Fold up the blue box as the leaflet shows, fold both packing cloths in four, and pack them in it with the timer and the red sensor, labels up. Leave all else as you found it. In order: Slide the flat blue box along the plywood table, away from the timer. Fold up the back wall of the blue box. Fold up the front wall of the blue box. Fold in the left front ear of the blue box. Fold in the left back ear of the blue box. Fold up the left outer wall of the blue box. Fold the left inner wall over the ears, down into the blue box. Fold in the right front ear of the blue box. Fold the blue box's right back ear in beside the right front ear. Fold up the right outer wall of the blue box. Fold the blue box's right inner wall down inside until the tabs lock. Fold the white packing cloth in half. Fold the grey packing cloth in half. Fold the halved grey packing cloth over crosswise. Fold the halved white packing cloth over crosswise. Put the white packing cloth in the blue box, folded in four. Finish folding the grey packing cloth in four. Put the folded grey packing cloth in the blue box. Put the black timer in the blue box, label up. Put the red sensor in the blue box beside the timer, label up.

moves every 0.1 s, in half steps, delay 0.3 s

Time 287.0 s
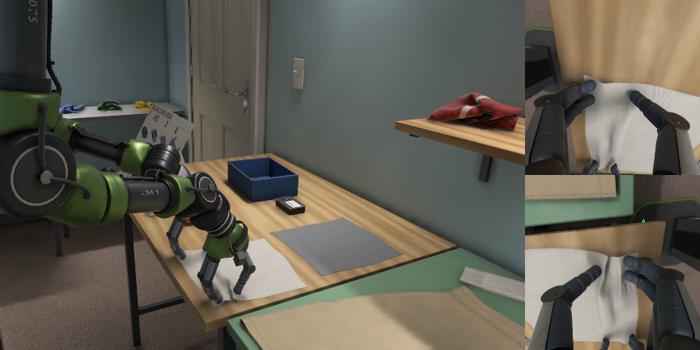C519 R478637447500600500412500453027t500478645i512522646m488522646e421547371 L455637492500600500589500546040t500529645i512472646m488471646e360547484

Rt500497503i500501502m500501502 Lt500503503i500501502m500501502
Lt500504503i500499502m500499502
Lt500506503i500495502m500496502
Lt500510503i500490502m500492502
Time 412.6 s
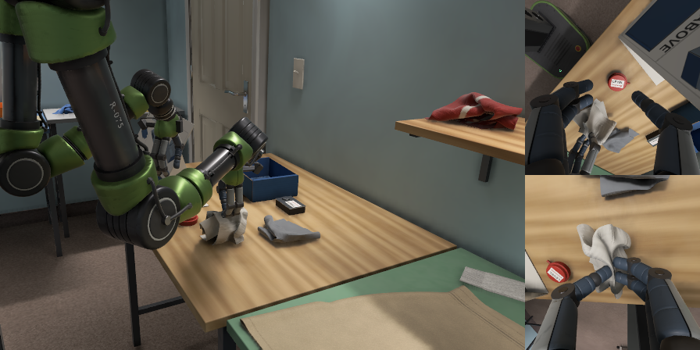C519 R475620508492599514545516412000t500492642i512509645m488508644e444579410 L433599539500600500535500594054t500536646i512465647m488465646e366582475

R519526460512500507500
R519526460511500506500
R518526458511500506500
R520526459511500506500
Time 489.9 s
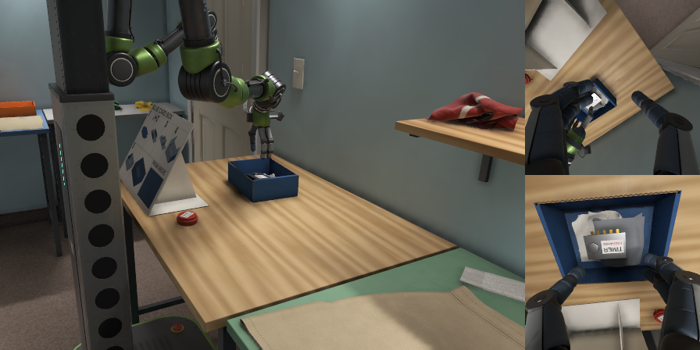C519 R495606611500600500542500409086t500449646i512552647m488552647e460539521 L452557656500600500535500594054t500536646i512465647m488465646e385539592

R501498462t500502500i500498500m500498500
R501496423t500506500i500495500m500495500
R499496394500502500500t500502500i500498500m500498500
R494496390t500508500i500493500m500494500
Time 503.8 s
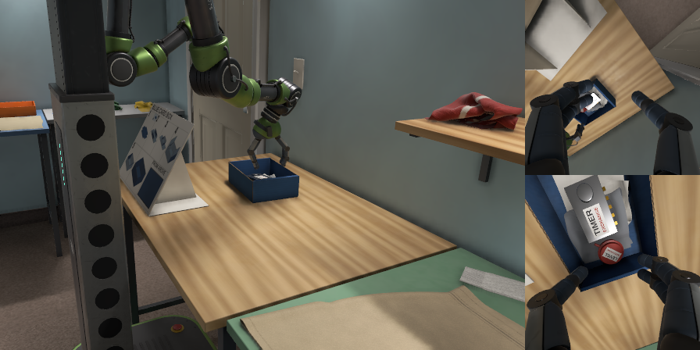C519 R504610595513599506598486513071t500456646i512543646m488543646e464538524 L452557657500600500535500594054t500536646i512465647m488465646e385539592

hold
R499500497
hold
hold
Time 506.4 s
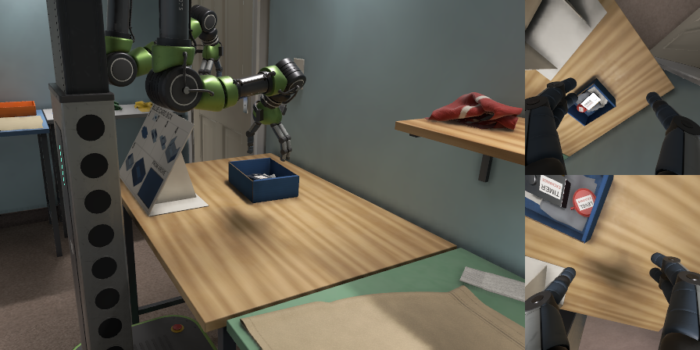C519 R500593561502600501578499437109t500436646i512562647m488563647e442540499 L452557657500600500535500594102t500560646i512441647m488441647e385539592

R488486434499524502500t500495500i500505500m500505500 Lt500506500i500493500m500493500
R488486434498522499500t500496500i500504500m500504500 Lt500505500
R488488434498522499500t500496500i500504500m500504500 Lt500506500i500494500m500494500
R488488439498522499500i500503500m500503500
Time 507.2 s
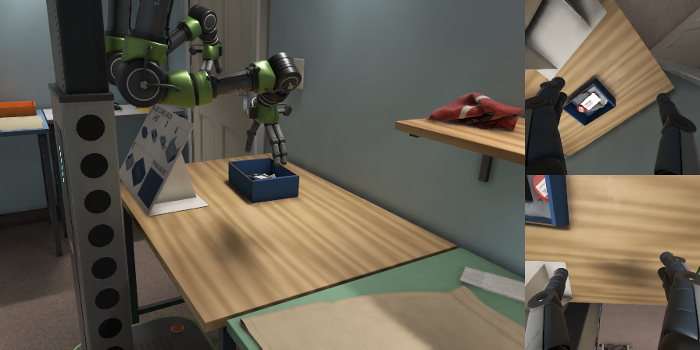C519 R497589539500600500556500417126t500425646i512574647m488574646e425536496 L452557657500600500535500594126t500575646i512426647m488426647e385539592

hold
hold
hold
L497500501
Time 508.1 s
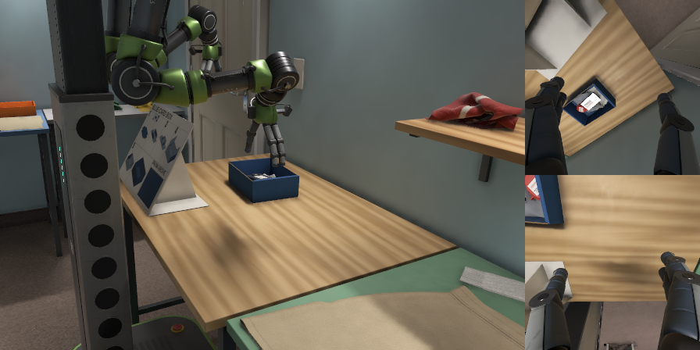C519 R497588537500600499554499416126t500425646i512574647m488574646e424536497 L452557657500600500535500594126t500575646i512426647m488426647e385539592

hold
hold
hold
hold
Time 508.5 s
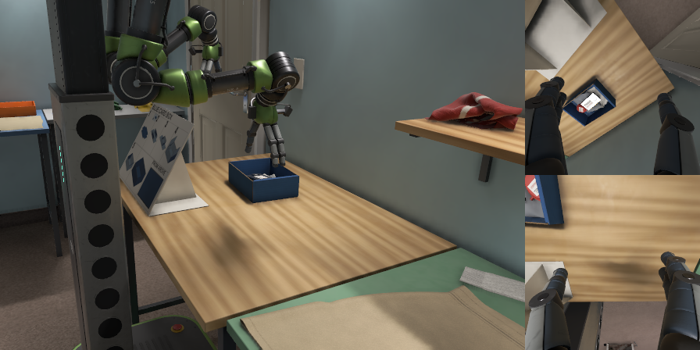C519 R497589537500600499554499416126t500425646i512574647m488574646e424536497 L452557657500600500535500594126t500575646i512426647m488426647e385539592

hold
hold
hold
hold
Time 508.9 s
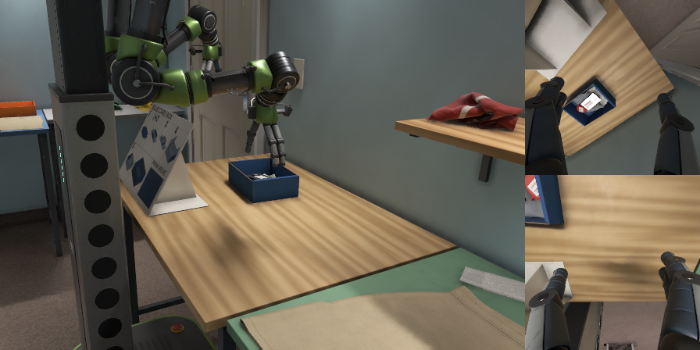C519 R497589537500600499554499416126t500425646i512574647m488574646e424536497 L452557657500600500535500594126t500575646i512426647m488426647e385539592

done
